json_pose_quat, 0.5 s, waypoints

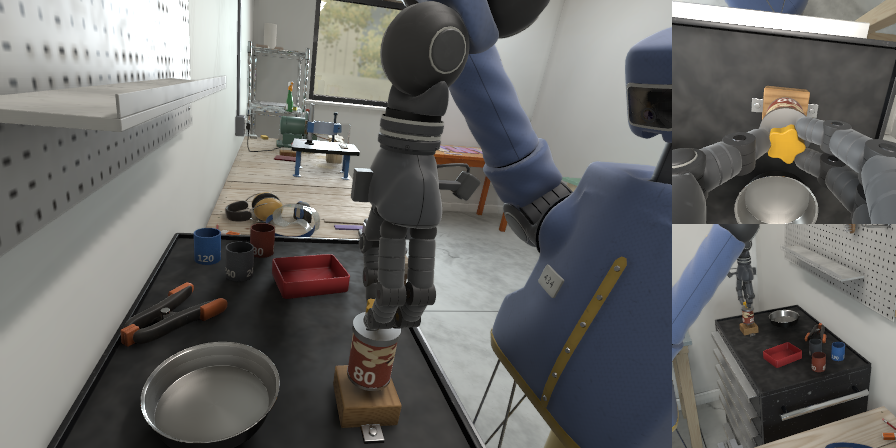R 559 171 150, 0 0 -100, -5 100 0, 20, tips 0 -23 176, 15 19 176, -15 21 177. Camera 685 535 385, -16 -92 -36, -99 13 10
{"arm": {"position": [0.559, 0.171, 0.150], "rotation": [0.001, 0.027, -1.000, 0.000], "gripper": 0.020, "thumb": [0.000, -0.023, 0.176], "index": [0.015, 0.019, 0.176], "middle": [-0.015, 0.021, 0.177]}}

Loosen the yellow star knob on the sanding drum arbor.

{"arm": {"position": [0.562, 0.173, 0.151], "rotation": [0.001, 0.479, -0.878, -0.002], "gripper": 0.005, "thumb": [0.000, -0.007, 0.170], "index": [0.015, 0.011, 0.174], "middle": [-0.015, 0.010, 0.174]}}
